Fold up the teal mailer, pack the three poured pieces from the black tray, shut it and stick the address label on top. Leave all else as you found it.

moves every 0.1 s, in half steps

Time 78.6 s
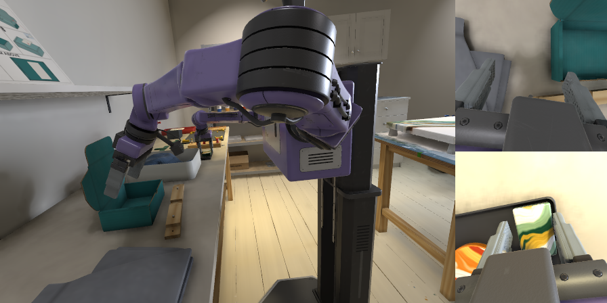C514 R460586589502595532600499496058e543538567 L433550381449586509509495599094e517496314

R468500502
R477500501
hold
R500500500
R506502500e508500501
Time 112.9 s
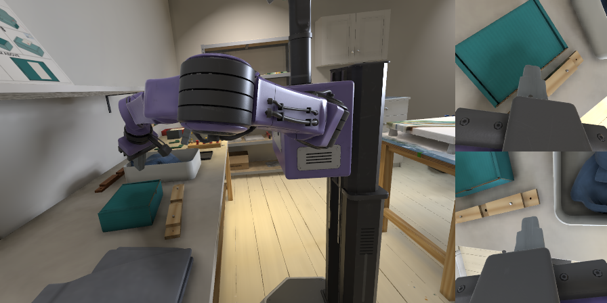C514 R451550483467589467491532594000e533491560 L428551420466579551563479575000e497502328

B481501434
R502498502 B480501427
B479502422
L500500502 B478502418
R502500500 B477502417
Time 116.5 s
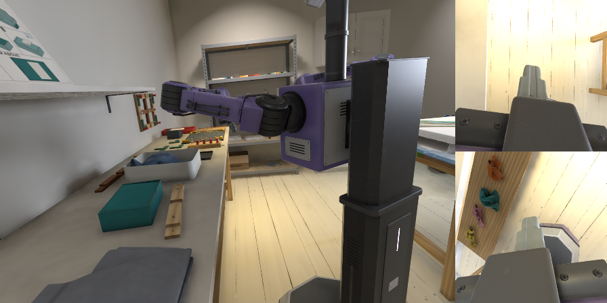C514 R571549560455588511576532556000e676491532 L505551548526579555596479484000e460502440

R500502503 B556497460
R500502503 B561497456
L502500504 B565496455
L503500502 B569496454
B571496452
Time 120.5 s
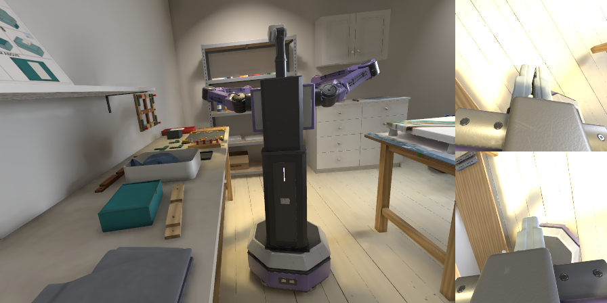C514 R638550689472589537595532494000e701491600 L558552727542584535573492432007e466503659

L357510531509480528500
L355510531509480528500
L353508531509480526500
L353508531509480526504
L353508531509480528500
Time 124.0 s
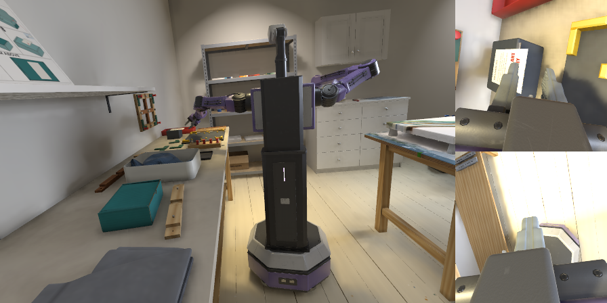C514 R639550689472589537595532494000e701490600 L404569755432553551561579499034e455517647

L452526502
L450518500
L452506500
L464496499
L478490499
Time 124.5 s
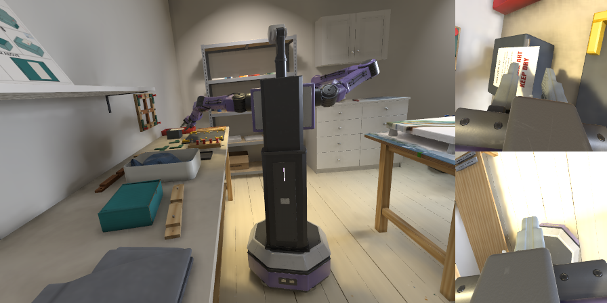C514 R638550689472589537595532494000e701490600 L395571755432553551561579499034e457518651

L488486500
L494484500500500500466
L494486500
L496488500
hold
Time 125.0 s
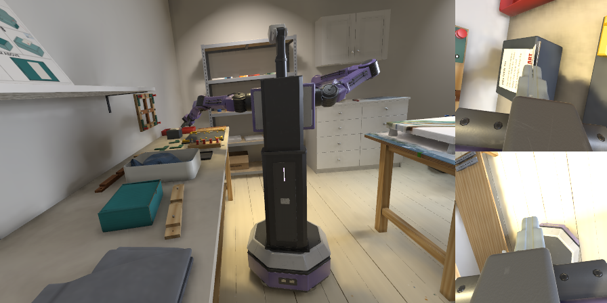C514 R639550689472588537595532495000e701490600 L393568755432552551560580499000e457518651

L500502500
L498494500
L496480500
L492458500
L488436500
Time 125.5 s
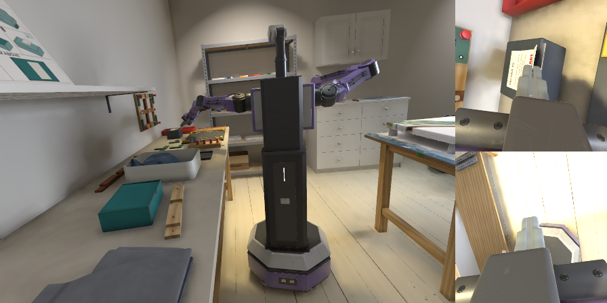C514 R638550689472589537595532494000e701491600 L392564755432553551561579499000e457517650

L484418499
L486408499
L508406498500504500500
L538410495500510500500
L580434493500520500500
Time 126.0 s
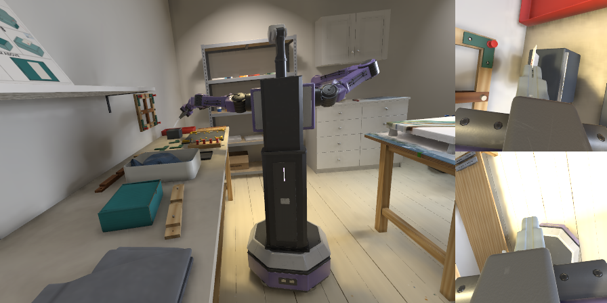C514 R638550690472589537595532494000e701490600 L392547755433553552561579498000e455514647

L614460488500528500500
L637484487500534500500
L647494487502536500500
L649500487500538500500
L649502485500538500500
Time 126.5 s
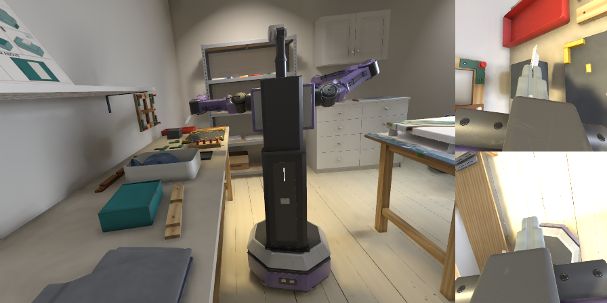C514 R638550689472589537595532494000e701490600 L422542752448553567559579483000e448521633

L649502485500538500500
L651502485500538500500
L651504485500538500500
L651506483500538500500
L651506483498538498500
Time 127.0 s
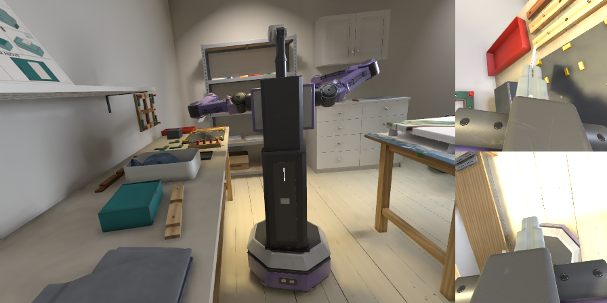C514 R638550689472589537595532494000e701490600 L453542750468552579551580468000e447526627

L653504483498538498500
L653504483498538498500
L653504481500540500500
L651506481500540500500
L651504479500538500500
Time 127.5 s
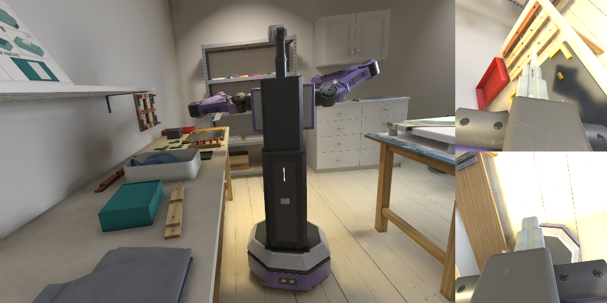C514 R639550689472589537595532494000e701490600 L481542747488553584542580456000e447526628

L651504479498538500500
L651504479498538498500
L649502479498538498500
L649502479500538498500
L649502479500538500500
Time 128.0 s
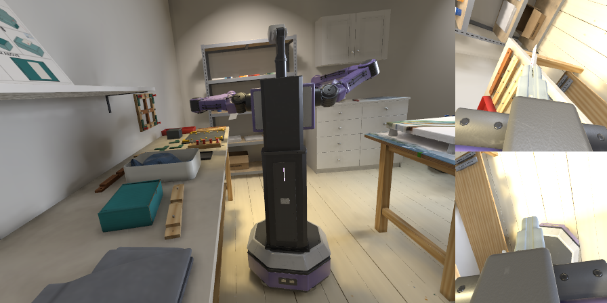C514 R638550689472589537595532494000e701490600 L515543742513553584528579446000e449519635

L649502477500538500500e528458557
L651502477500538500500
L651502475500538500500
L649502477500538500500
L647500477500538500500
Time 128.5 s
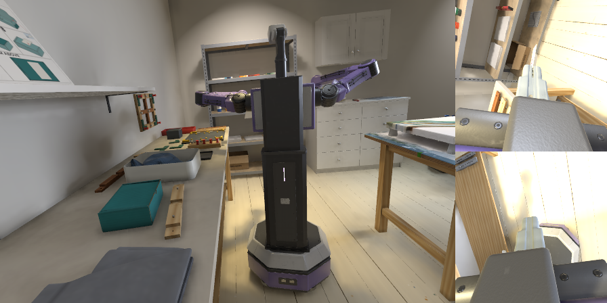C514 R638550689472589537595532494000e701490600 L546543738534553577512579440000e456509648

L647502477498538498500
L647500475498538498500
L647500475500538498500
L647500475500538500500e580468563
L645500475500538500500e584474559
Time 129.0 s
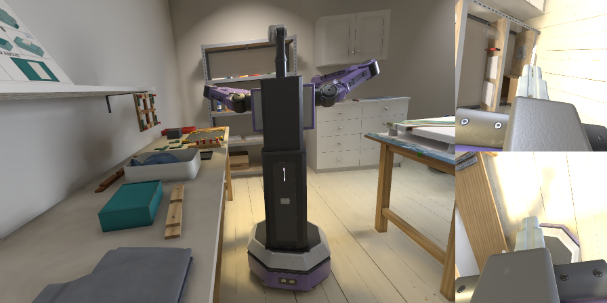C514 R638550689472589537595532494000e701490600 L577544733554554565495579439000e470500662

L643500475500536500500e586478555
L633500477500534498500
L619498480500530498500
L581498487500522498500
hold
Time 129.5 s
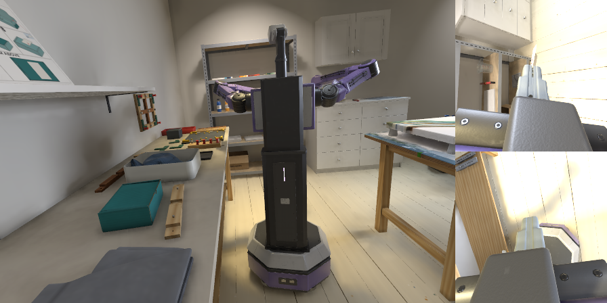C514 R639550689472589537595532494000e701491600 L600544729566554552483579441000e487495671

hold
hold
hold
hold
B498500502
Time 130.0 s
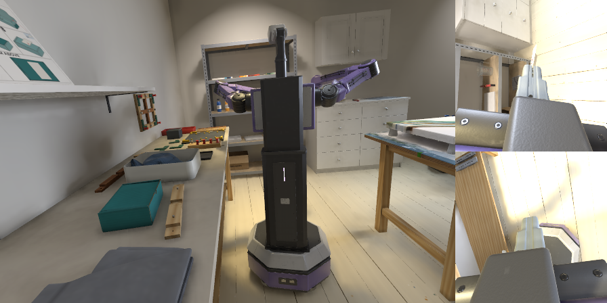C514 R639550689472589537595532494000e701491600 L602544729567553551482579441000e488495672

B493500508
B485500517
B477499526
R496496496 B469499534
L496496496 B462499541
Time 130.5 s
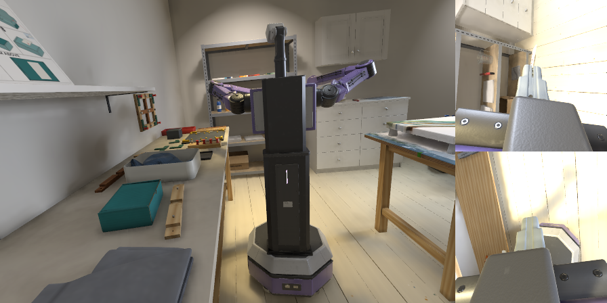C514 R627550684469589535595532503000e698491601 L587544720563553557487579440000e480495657

R498498498 B455498548
L498498498 B449497557
R496498497 L496498497 B443497564
L497498497502498500500 B438496568
L499498496 B433496573
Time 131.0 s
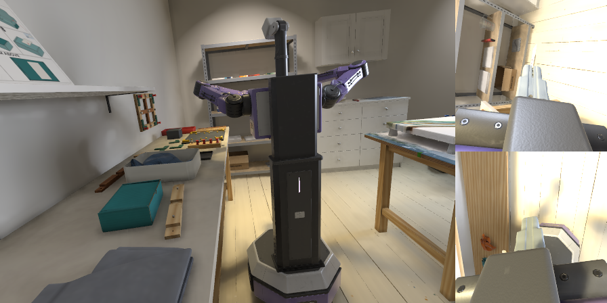C514 R598550665462589527592532524000e687490599 L551544691548553570501579439000e463495608

B430495577
L501498496500500500500 B428495579
B427494582
R500500500 B426494581
B426494581
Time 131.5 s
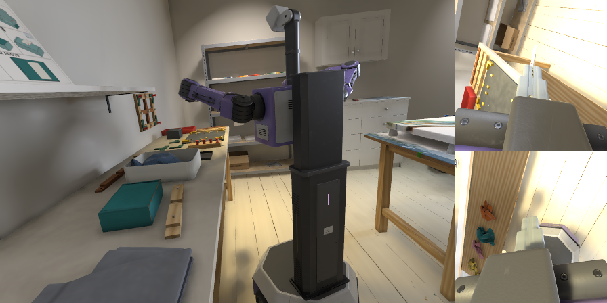C514 R569550630456589515581532549000e673490594 L517544642526553581519579442000e456495537

B427494579
B429494578
B432495574
B436495569
B440496565
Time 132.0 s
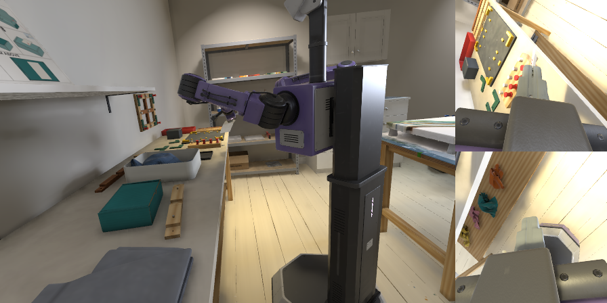C514 R554549595454589504566532568000e662490585 L500544593505553585533579449000e469495470

B445496560
R502500503 B451497552
B458497546
L500502504 B465498537
B473498528
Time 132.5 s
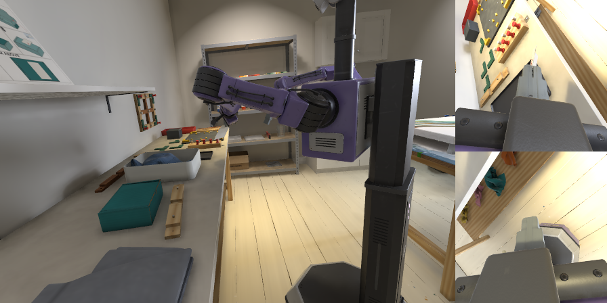C514 R548549565454589494551532580000e656490577 L496544551487553584543579457000e489495427

R499502503 L501502506 B480499518
B488499510
R502502504 L501502506 B496499505
B503499508
B508499519
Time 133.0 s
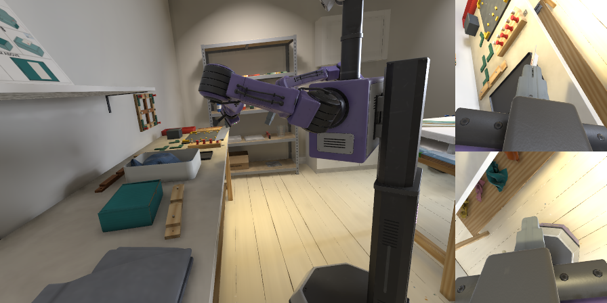C514 R548549561454588493548532581000e656491575 L496544547485553583544579458000e494495420

R496502502 L496502500 B513500534
B517500547
R495500498 L496500495 B521500556
B524501564
R497500499 L499500498 B528501574
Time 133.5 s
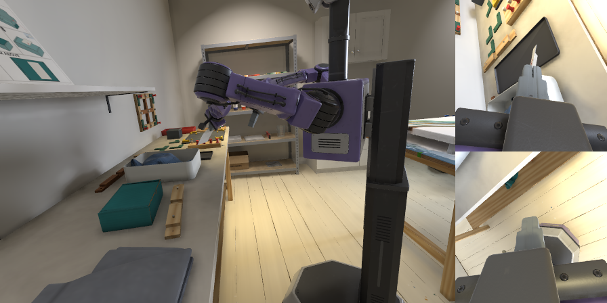C514 R522550554456588485534532588000e631490585 L474544531471553580551579465000e493495408

B531502582
B533503587
B534503591
L497500496 B535503591
B535504590
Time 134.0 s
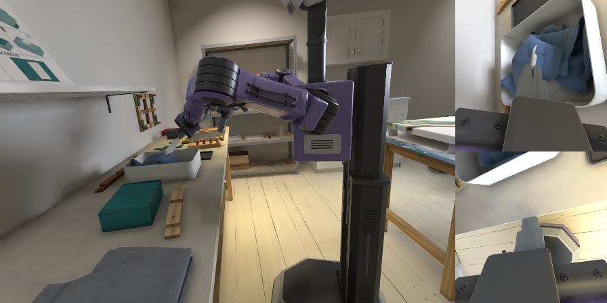C514 R486550535461589474511532594000e579490593 L445544501452553570558579480000e496495384

B534504589
R500500498 B533504583
B531503576
B529503570
L503498503 B525503562
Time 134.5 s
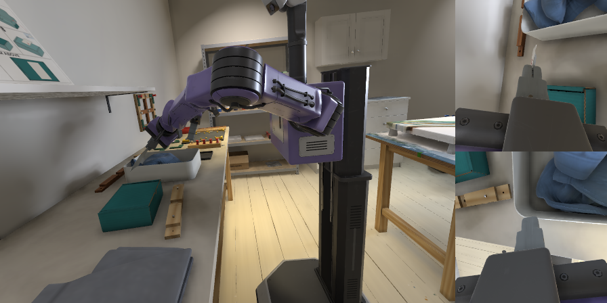C514 R452550502471589464481532593000e527490586 L423544456433553552561579498000e507495363

B522502552
R502498501 B517502540
R503498503 L503498503 B513502529
B508502519
L502498505
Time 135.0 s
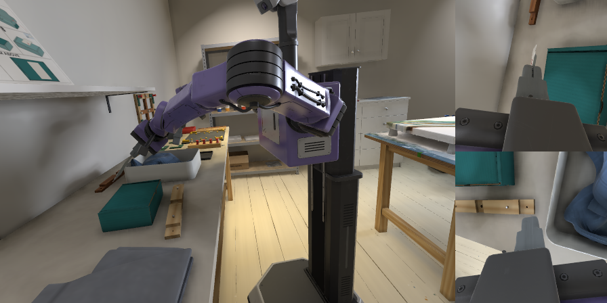C514 R442550486476589461471532590000e502490577 L419544438427553543561579505000e514495353

R503500503 L500500504
hold
hold
hold
hold
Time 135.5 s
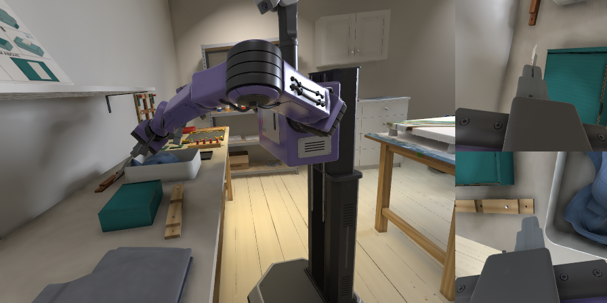C514 R442550487475589461471532590000e502491578 L419544438427553543561579505000e513495354

hold
hold
R477504477498500499500 L503504499 B500500500
R453508451 L504510495
R430512426496502500500 L506516492500498500500
R418514412494502499500 L506518487
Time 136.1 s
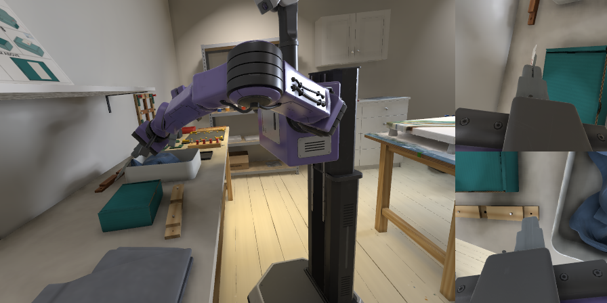C514 R436551481476588460471533590000e496488571 L419545438427553543561579505000e513496353

R413516408e424502408 L508520486
R413518408493502501500 L509520489500498500500
R413526408493502501500 L512524488500496500500
R415534409491502500500 L512526488
R417542410491502500500 L513524486
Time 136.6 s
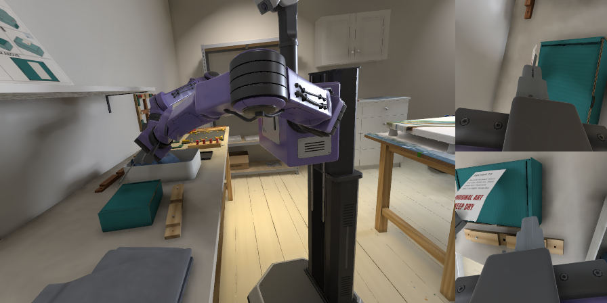C514 R420555464476587457472536589000e481490551 L421549436426553542561579507000e515499350

R422548414 L510524487500498500500
R429548421493502501500 L509522489500498500500
R441544429e463554419 L508522491
R463532425499504502500e476538420 L507534494
R485522419507506503500e486518411 L508548497
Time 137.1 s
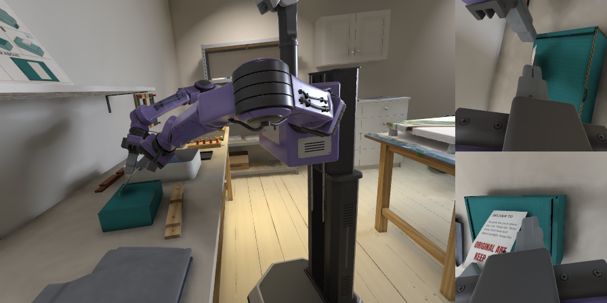C514 R405565445476585454474540588000e472500532 L423555433426553541561579508000e516503348

R501512413512506503500 L511560500
R506510415514506504500 L515564500
R506510431510504502500 L519562502
R505514452507504503500 L518556503
R502518475504502502500 L514542504
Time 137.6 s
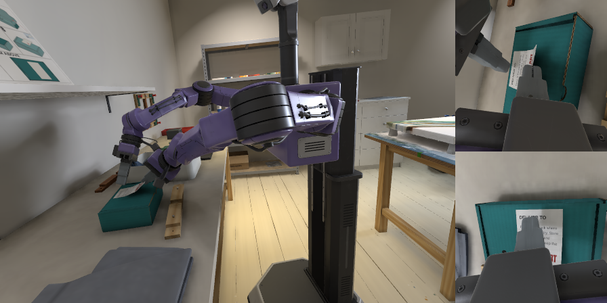C514 R406568430473588462476533592000e472501514 L426568433426553541561579508000e515512347

R502520490 L510530502
L506516501
R500508500
hold
hold
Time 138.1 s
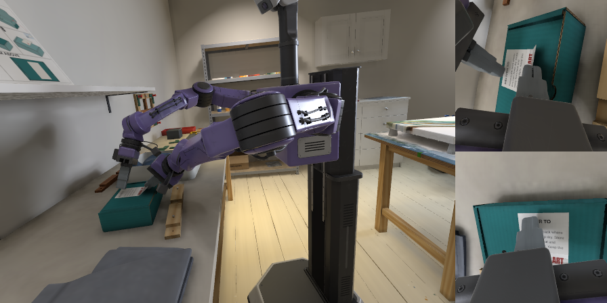C514 R406570428473589462477532592000e472502512 L427571433425552541560580508000e515515346

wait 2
R500510500
R500520500 L500504500
R500528500 L500502500
R500526500
R500518500 L500500500
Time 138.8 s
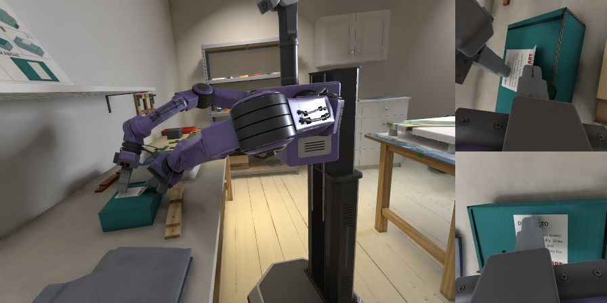C514 R406574428472588462477532592000e472504512 L427571433425552541560580508000e515515346

L500500500501500498514
hold
R500512500
hold
L502498501
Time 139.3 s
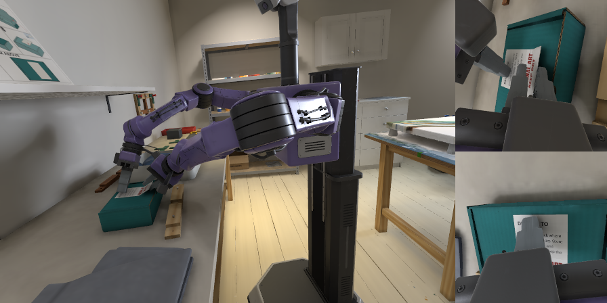C514 R406574428472588462477532592000e472504512 L427571433426553541561579508014e515515346

L509496500
R500508500 L521490502
R500494500 L541478505
R504478500 L556466502501498498506
R529474504e505470519 L551460472502496490500
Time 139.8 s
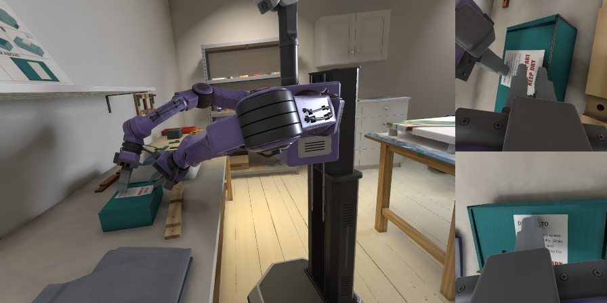C514 R406573428473588462477532592000e472503512 L432569434426553541561579508014e518513344

R554480506e508458532 L534458436505494483509
R556504507 L519458406509492474500
R537524505 L509458393511492470507e582460466
R514530502 L497462385512490468500e575472472
R502524501 L483468384512490466508e557488479
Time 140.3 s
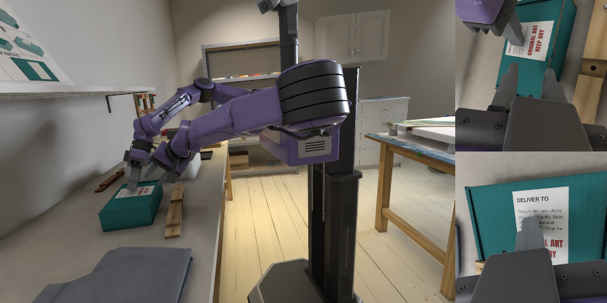C514 R414573429472588462477532592000e473498516 L438559416433563540572567516035e533505337

R500496500 L471474385512490466500
R506476501 L460480387514490467507
R533474504 L455486389514492469500
R562482507 L452488390514490469506
R561506509 L455486393511492470500
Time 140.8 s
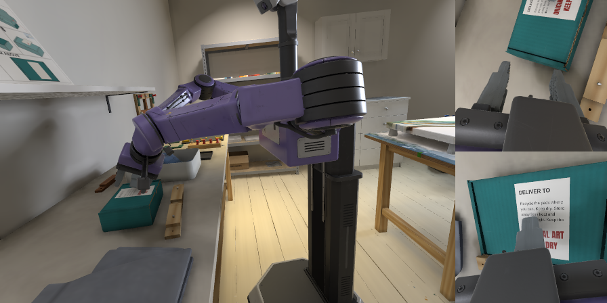C514 R416571430473588462477532592000e475493518 L431556395445572542584549526056e537505336

R541522507e505488509 L457486398511490470504
R516532503 L462490412509492474500
R504526502 L466492427507492479500
R500498500 L479494454506496487500
R502470505500500500510
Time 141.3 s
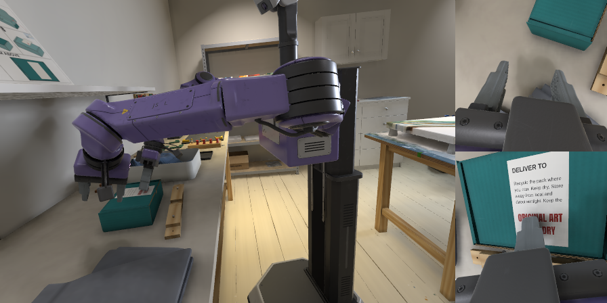C514 R423574431472588462477532592000e475492519 L423553374457579545589529534060e530504339

R503448523
R503432549500500500520 L500500500
R503438578e518468580
R505446600500500500515e521474598
R506456612
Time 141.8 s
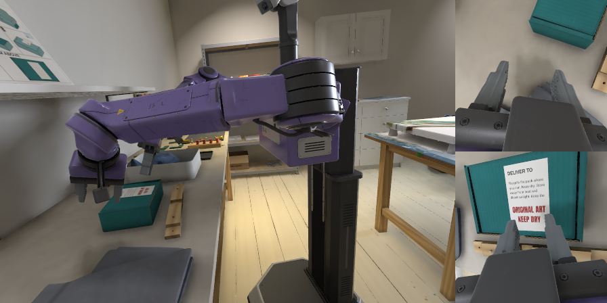C514 R424563441472588462477532592038e479485530 L423553374458579545590528534060e529505339

R508458617501500498513
R509460615
R509462611501500498509
R506468596e536504588
R504474580
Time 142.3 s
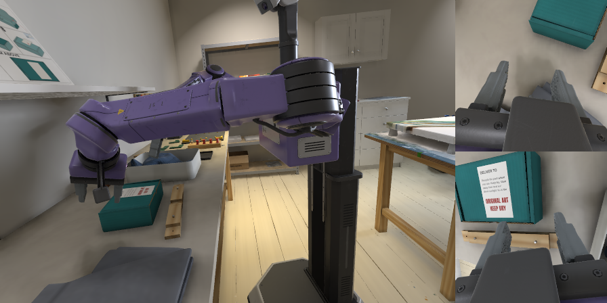C514 R425554464472588462477532592060e486482552 L423553374458579545590528534060e529505339

R502484551
R501492527
hold
hold
hold
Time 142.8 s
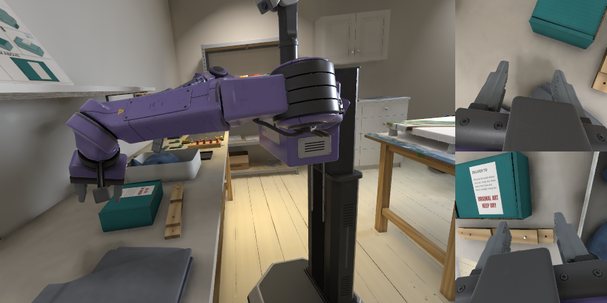C514 R426552471473589462477532592060e489483557 L423553374458579545590528534060e529505339

hold
hold
hold
hold
hold
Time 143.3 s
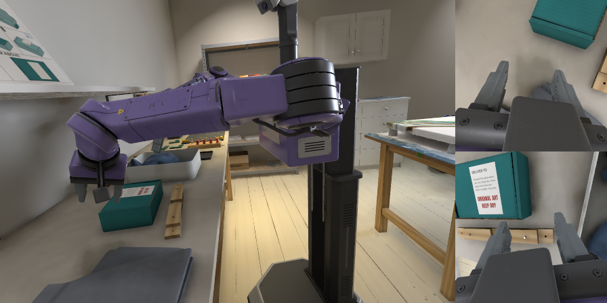C514 R426552471473589462477532592060e489483557 L423553374458579545590528534060e529505339

hold
hold
hold
hold
hold
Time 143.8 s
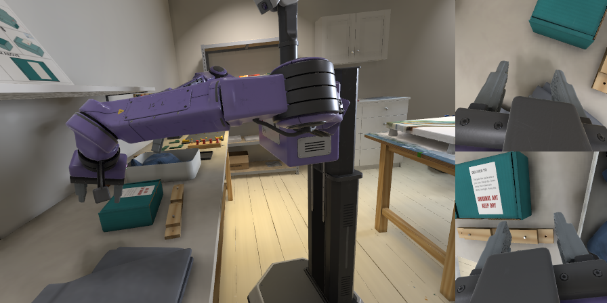C514 R425552471473589462477532592060e489483557 L423553374458579545590528534060e529505339

done
